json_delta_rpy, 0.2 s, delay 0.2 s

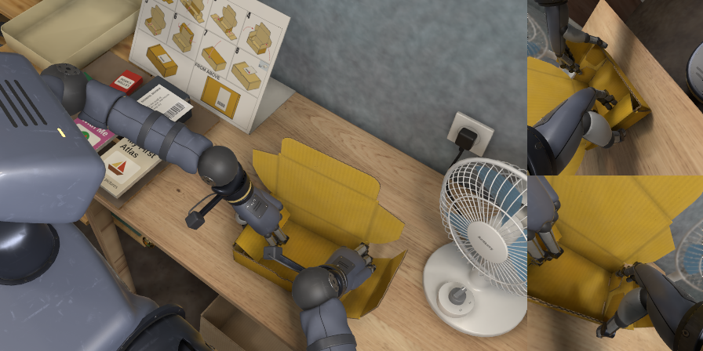R 472 -166 65, 10 2 -99, 99 3 10, 96, tips 15 -13 122, 21 106 124, 4 117 119, -12 108 121, -28 104 103. L 459 31 55, 18 24 -96, -16 96 21, 51, tips 15 -23 124, 23 -91 125, 6 -88 124, -10 -40 63, -22 -39 57. Base. Camera -30 -393 1116, 46 38 -80, 64 -77 1

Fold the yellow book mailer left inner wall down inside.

{"right": {"position": {"x": 2.0, "y": 0.0, "z": 0.4}, "grip": 0.91}, "left": {"grip": 0.50}}
